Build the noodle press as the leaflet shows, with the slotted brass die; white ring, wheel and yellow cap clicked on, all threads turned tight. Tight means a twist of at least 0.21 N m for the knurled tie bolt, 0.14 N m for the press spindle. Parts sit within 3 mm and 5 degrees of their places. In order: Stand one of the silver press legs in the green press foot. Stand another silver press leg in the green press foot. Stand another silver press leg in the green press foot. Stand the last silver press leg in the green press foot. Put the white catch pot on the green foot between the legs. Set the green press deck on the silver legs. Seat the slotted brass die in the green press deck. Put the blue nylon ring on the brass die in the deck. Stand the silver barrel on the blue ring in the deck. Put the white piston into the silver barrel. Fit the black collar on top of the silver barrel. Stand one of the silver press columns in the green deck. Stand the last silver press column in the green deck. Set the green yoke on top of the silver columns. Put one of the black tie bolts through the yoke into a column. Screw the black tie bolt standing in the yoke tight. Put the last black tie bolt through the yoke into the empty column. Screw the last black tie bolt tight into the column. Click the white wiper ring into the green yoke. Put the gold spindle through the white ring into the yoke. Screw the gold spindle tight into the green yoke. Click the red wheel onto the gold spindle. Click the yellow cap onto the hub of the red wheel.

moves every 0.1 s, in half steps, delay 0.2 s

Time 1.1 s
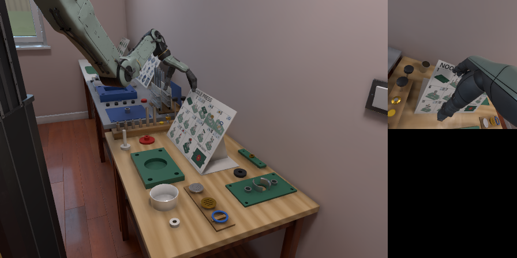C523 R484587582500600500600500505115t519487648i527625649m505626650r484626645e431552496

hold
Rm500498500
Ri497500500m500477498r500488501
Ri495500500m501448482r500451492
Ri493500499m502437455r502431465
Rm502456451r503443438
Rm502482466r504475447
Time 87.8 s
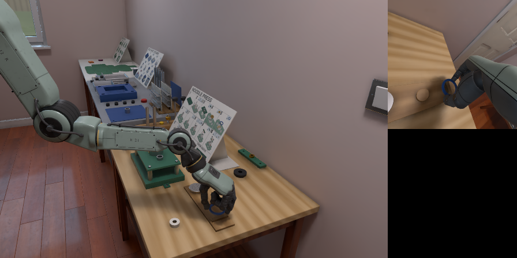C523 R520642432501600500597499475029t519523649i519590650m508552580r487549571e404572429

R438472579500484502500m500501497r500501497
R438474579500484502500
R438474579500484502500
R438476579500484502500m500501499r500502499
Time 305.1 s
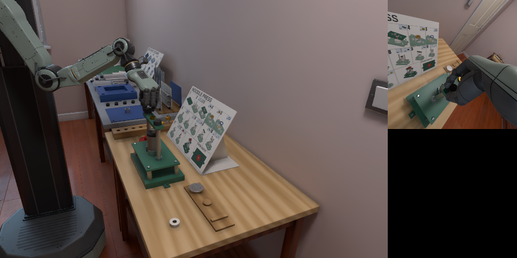C523 R457593518501600500574500432003t516533649i533556648m508554584r486549575e351569537

Rt508514497i493487493
Rt505511497i497492495
Rt505512496i498492495
Rt505513496i498491495
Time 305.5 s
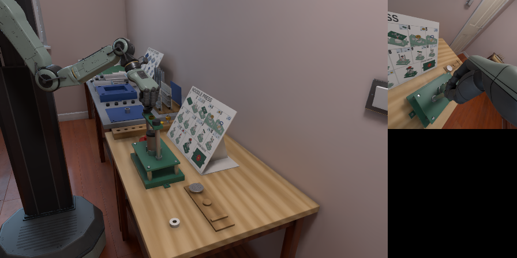C523 R457593518500600500574500433000t523537649i528549645m508554584r486549575e351569537

Rt505514496i499491495
Rt505515495
hold
Ri501492496
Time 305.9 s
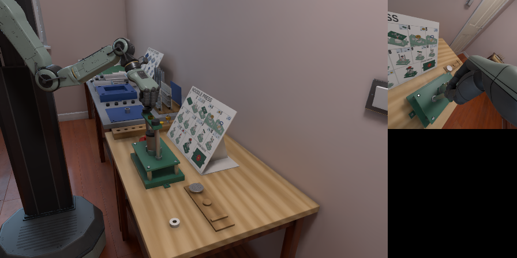C523 R457593518500600500574500433000t522537649i525550645m508554584r486549575e351569537

Rt501511497i501495497
Rt501502499i499503500
Rt501495500i498510502
Rt501495500
hold
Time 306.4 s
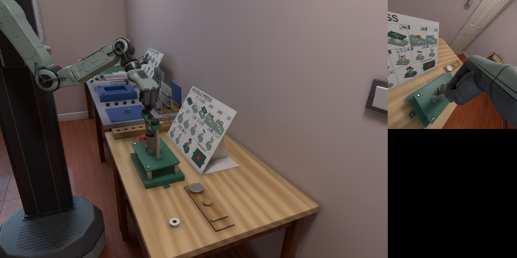C523 R457593518500600500574500433000t522536648i525551645m508554584r486549575e351569537

Rt499498500i500505501
Rt498499500
Rt500501500i500500501
Rt500504500i499505502m500499502r500500502
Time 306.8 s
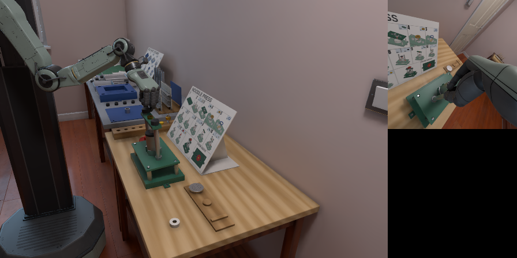C523 R457593518501600500574500433005t522531648i524557646m508554584r486549575e351569537

Rt498509500i497513504m500499506r500499504
Rt498509500i497515504r500499504
Rt497507500i497515503
Ri498510502
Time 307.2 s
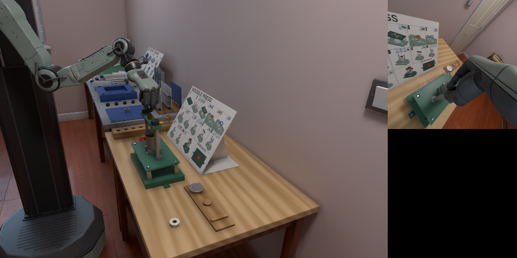C523 R457593518501600500574500433005t522535649i523565649m508552588r487548578e351569537

Rt495506499i498508501
R500500498t494506499
R499500496t493506498
Rt493506498i499501500
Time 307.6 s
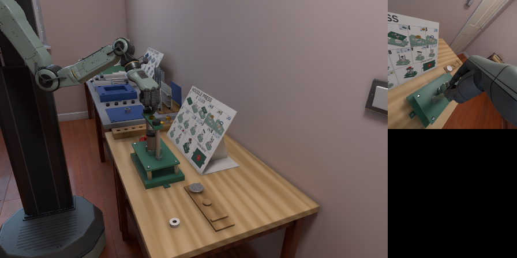C523 R457593518501600500574500432007t523538650i521576650m508553590r486548579e351569537

R497500492t493506498
Rt493506498i500499500
Rt492506497i500498500
Rt494505498i500497500
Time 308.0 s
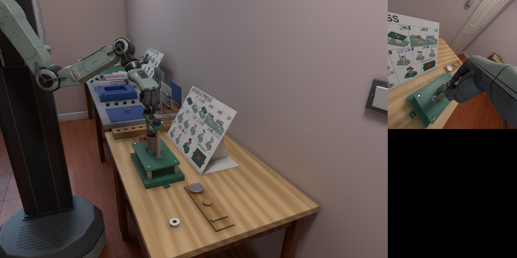C523 R457593518501600500574500432008t522538649i520577651m508553590r486548579e351569537

Rt497503499i501493499
R497502496t498502499i501492499
R498502498
R498502498t498505499i501497499
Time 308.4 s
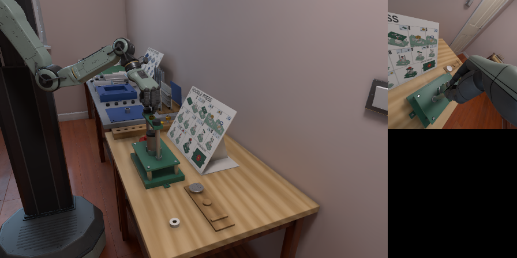C523 R457593518501600500574499432007t522537649i521573650m508553590r486548579e351569537

R498504498t498511497i501492497m500500497r500500498
Rt498516496i502488496m500499496r500500496
Rt498516495i502487495
R499504496i502487496m500500496r500500496
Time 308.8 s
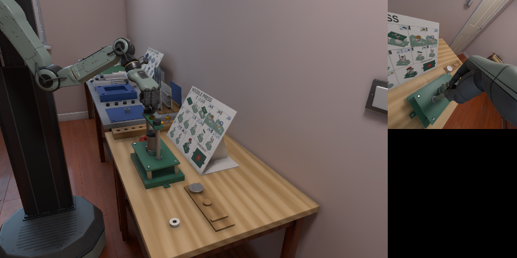C523 R457593519501600500574499432005t523538649i521571650m508553588r486548578e351569538

R499504496m500500496r500500497
Rm500500496r500500497
R497502496m500500496r500501497
R498504498
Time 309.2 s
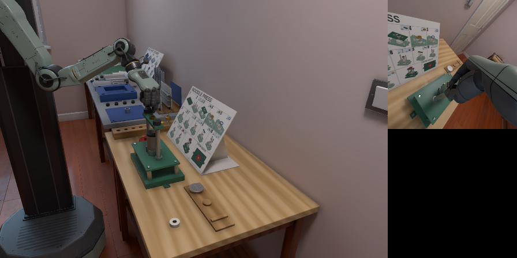C523 R457593519501600500574500433001t522540648i522569650m508552583r487548573e352568538

Rm500500496r500501497
hold
R497504496m500501497r500501498
R500504498
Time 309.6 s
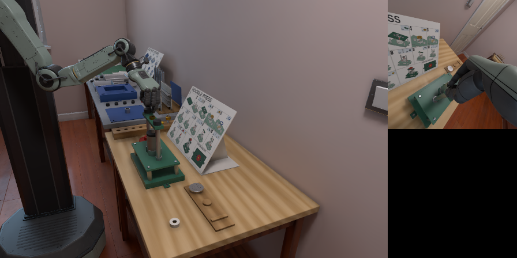C523 R457593519501600500574500433000t522541648i522569649m508552578r486549570e352568538

Rm500501499r500502499
hold
hold
hold
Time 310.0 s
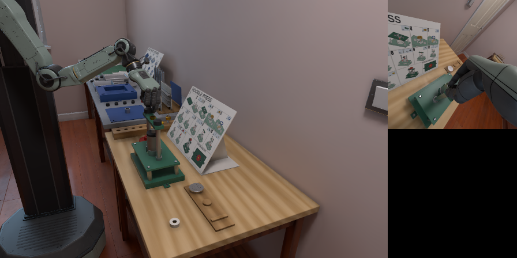C523 R458594520501600500574500433000t522542648i522568649m508554576r486552568e352568538

R497504496
hold
hold
hold
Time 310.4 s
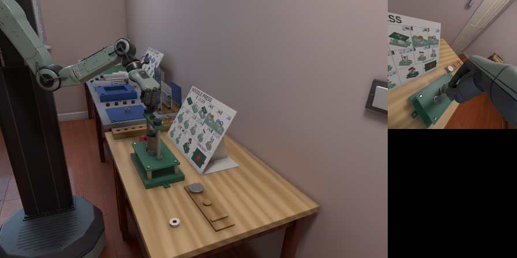C523 R458594520501600500574500433000t521544647i523563648m508554576r486552568e352568538

R499502496500508500500
R500502498500520500500
R500504498498528500500
R498504498498530500500
R498502498500532500500t500508498i501495498r500500499
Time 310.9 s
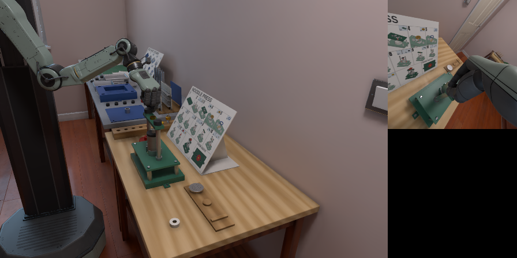C523 R458594521501600500567500426000t521546647i523563648m508554576r486552568e354567539

R498504498500532500500
R498504498500532502500
R498504498498532502500t500507498i500494498
R500504498498532500500
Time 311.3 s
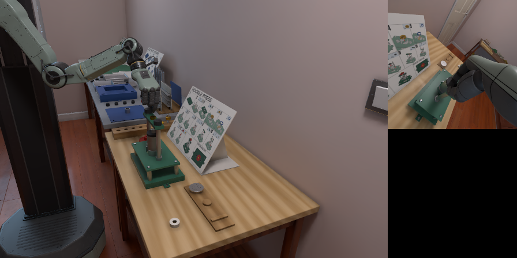C523 R458594521501600500548500412000t521548646i523563648m508554576r486552567e359565541

R500502498500530500500
R497504496500530502500t501507498i501493498
R498504498500532502500
R500500500500500500500t500497502i499505502m499499514r500497513
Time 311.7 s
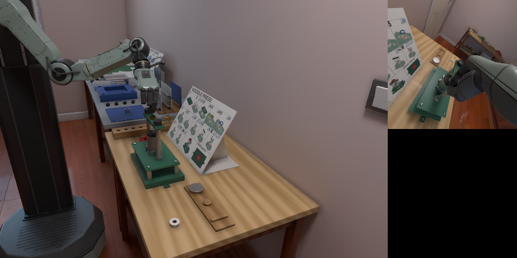C523 R459594521501600500527500404000t520548646i523563648m508554576r486552567e365561543

Rt500499502i500502502
R496500497t500500502
Rt500503501i500499501
Rt500502499i500499500
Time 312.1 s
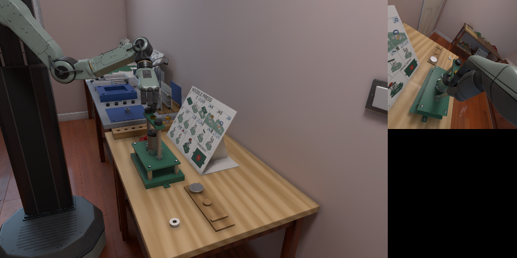C523 R459594521501600500524500403000t520547648i523564650m508552589r487548579e365561543

R500500500t500508497i500493498m500500498r500500498
Rt500506497i500496498
Rt500498500i499503500m500500499r500500499
Rt500489501i499512501m500500501r500500501
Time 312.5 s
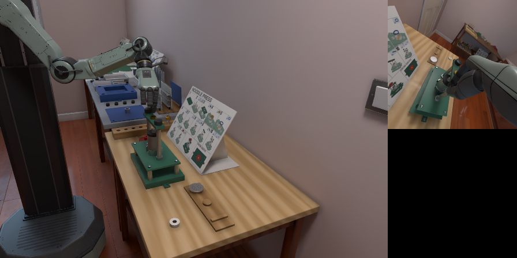C523 R460594521501600500524500403000t519548648i522563650m508553589r487549579e365561543

Rt500488501i498513501
Rt500491500i498513500r500500501
Rt500496500i499509500
Ri499507500
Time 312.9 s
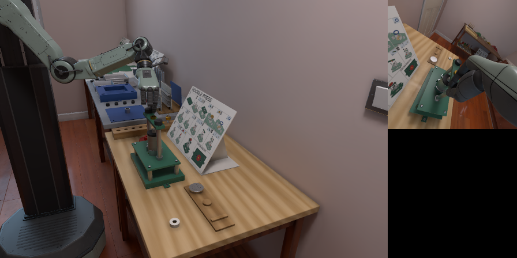C523 R459594521501600500524500403004t520539649i521572650m508553589r487549579e365561543

hold
hold
Ri499500500
Ri499499500
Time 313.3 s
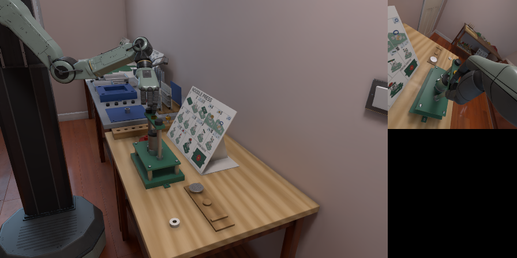C523 R459594521501600500524500403011t520536649i521580650m508553589r487549579e365561543

Ri499498500
Ri500497500
Ri500496500
Ri500496500
R496500499500498500500i500496500
R494500499500496500500i500495500
R492502499
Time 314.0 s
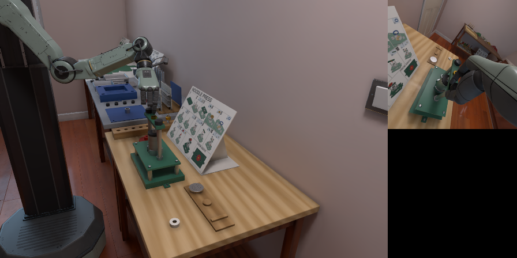C523 R459593521501600500525500403010t520536649i520578651m508553589r487549579e365561543

R492502499i500496499
Ri500496499
R494502501
R494502501i500497499
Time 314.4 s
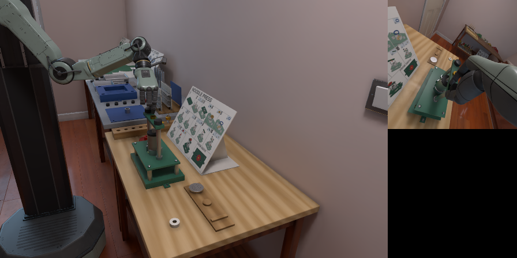C523 R459593520501600500526499404009t520536649i521576651m508553589r487549579e364562543

R494502501
hold
R494502501i500497499
hold
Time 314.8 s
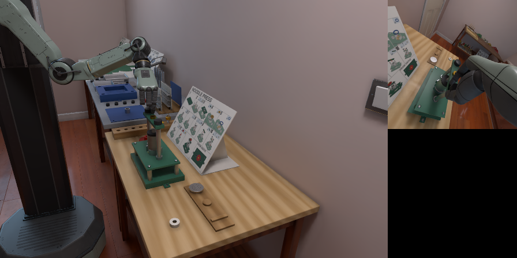C523 R458593520501600500526499404009t520536649i521576650m508553589r487549579e363562543

hold
Rt500502500i500499500
Rt500505500
R498502500t500505500i499500500
Rt500505500i500499500
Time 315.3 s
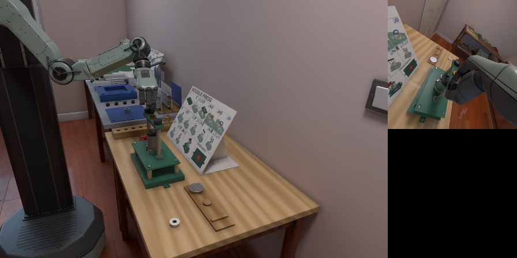C523 R458593520501600500526499404008t520537649i521576650m508553589r487549579e363562543

R498502500t500502499i500496499
Rt500507498i501491498m500500498r500500498
R500504500t501512496i502486496m500500496r500500496
Rt501513496i502485496
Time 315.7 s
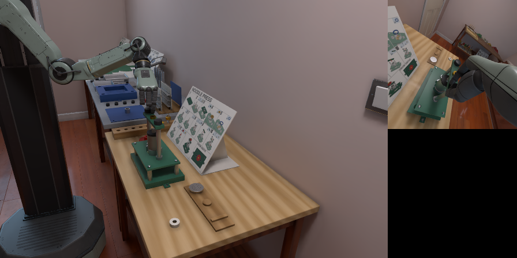C523 R458593520501600500526499403004t520541649i521576650m508553589r487549579e363562543

R498502502i502486496m500500496r500500497
Rm500500496r500500497
R496502501m500500496r500500497
R498502498t499506498i501494498m500500496r500501497
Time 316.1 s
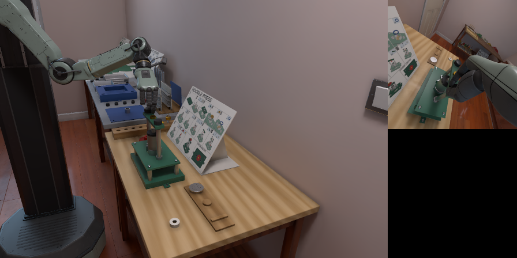C523 R459593520501600500526499403000t521546647i522571649m508553585r487549575e364562543

Rm500500496r500501497
R498502500i501494498r500501497
R498504500m500500497r500501497
Rt499506498m500501497
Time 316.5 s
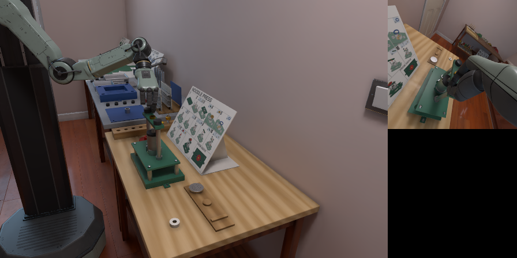C523 R459594520501600500526500403000t522550646i523565648m508553579r487550571e364561543

R498502498t498496502i499504502m500499512r500498511
Rt498498502i499503502r500498511
R498504498i499502502
R498504500t498495501i499500501
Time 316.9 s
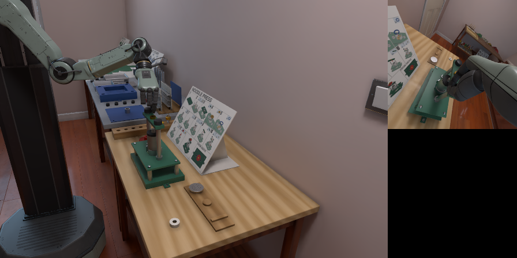C523 R459594520501600500526500403000t521548647i523566649m508552584r487548575e364561543

Ri500498501
Ri500497501
Rt499500500
R498506500t501507498i501496498m500500498r500500499
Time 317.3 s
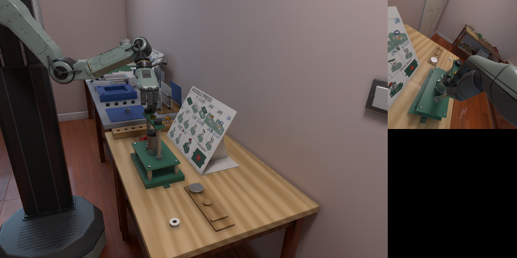C523 R459594520501600500526500403000t520545648i522564650m508552590r487549579e364561543

Rt501513497i502491496m500499496r500500496
Rt501515496i502488495
R500500500m500500497
Rt501507497i501495497m500501500r500500501
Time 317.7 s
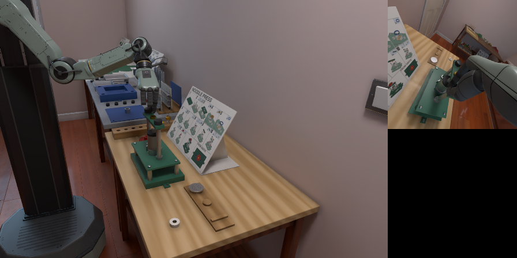C523 R459594520501600500526500403000t520548648i523562650m508552587r487549577e364561543

Rt500497500i500504500m500501503r500500503
Rt500492501i499510501m500501504r500500504
Rt499492501
Rt499493501i498509501
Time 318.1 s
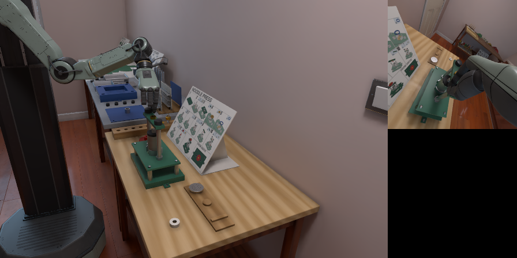C523 R460594520501600500526500403000t520547648i523564649m508552588r487548578e365561543

Ri498507500
hold
Rt501500500i499505501
hold
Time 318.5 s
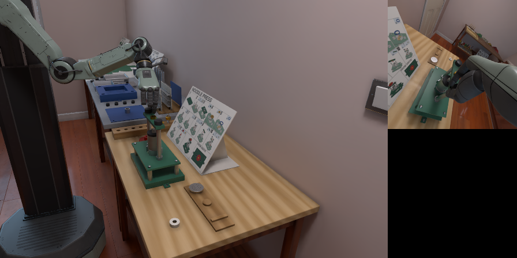C523 R460594520501600500526500403004t519539649i521571650m508553589r487549580e365561543

hold
hold
hold
Ri499501501
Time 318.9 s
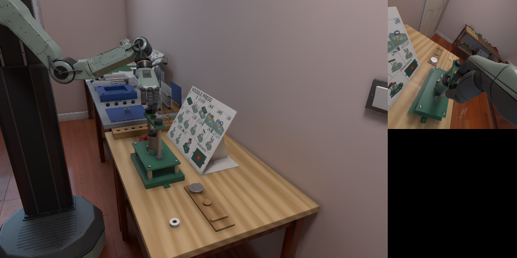C523 R460593520501600500526500403005t520539649i521575650m508553589r487549580e365561543

hold
Ri499500500
hold
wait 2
Ri499500500
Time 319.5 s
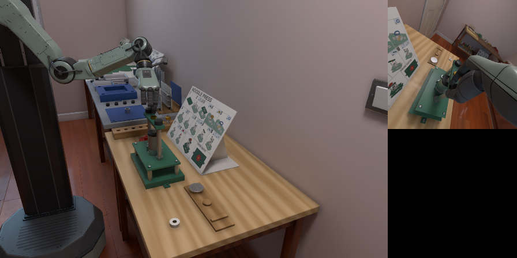C523 R460593520501600500526499403005t520539649i521574650m508553589r487549580e365561543

Ri500499500
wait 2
R494502497t499498500i499501500
R487500494t500495500i499505499
R480500489t500492500i498510499
R478500485500500502500t500492500i498513499
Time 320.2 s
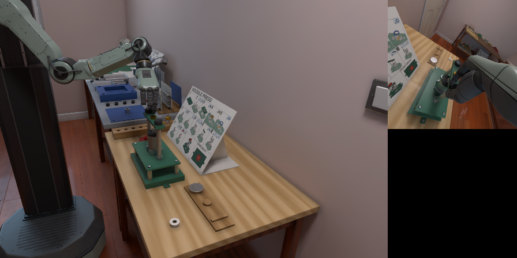C523 R459593520501600500526499403007t520537649i521574650m508553589r487549580e364562542

R485498490t499494500i498510500
Ri499503500
R500500500i500498501
Ri500496501
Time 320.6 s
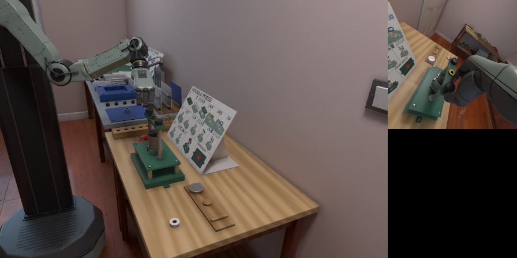C523 R455593518500600500526500403022t519529649i519587650m508553589r487549580e362563542

Rt500504500i500499500
Rt500506500i500497500
Ri501494500
Rt500500499
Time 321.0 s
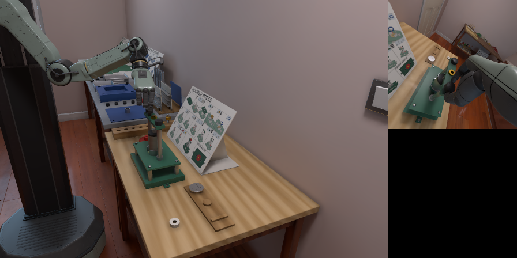C523 R455593518500600500526500403019t519531649i520584650m508553589r487549580e362563542

Ri501493500
Ri500493500
Rt500502500i500497499
Rt501507499i501495498m500500499r500500498
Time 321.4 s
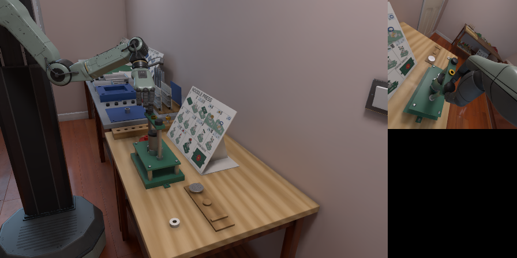C523 R456593518500600500526500403016t519530648i521578651m508553589r487549580e362563542

Rt501512498i501492497m500500496r500500496
Ri501491498
Rt501511498i501490498m500500496r500500496
Rm500500496r500500497
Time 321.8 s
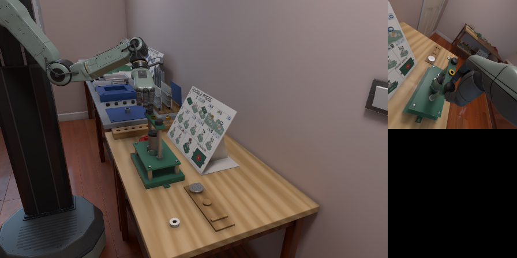C523 R455593518500600500526500403014t519532648i521577650m508553586r487549576e361563542

Rm500500496r500500497
Rm500500496r500501497
hold
Rm500500497r500501497
